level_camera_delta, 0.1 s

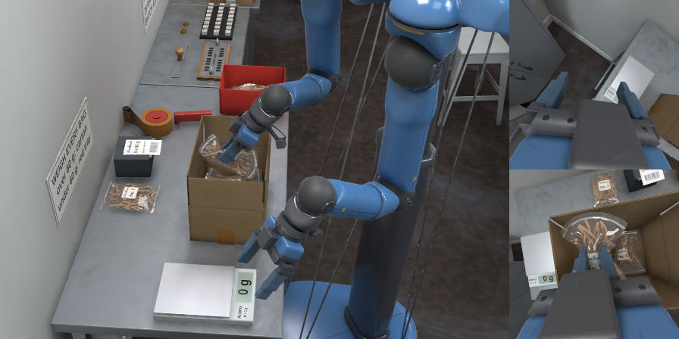R -54 1053 1316, -57 82 4, 7 0 100, 24. L 20 1010 861, -53 82 -21, -37 0 93, 94. Base. Camera 2112, 1 64 77, 100 -2 0

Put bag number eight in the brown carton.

R497546499498500462499 L500500499500500500501 B500500500
